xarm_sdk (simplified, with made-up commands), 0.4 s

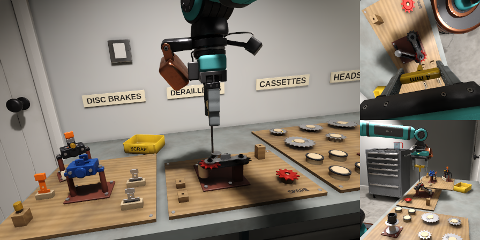R 531 60 1005, 0 1 -100, -92 40 0, 75. Camera 175 264 1108, 91 -33 -26, -36 -93 -8
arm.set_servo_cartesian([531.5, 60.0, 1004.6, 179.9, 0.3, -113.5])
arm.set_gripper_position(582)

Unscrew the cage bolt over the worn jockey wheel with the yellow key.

arm.set_servo_cartesian([526.2, 40.9, 1008.0, 180.2, -0.1, -173.3])
arm.set_gripper_position(505)
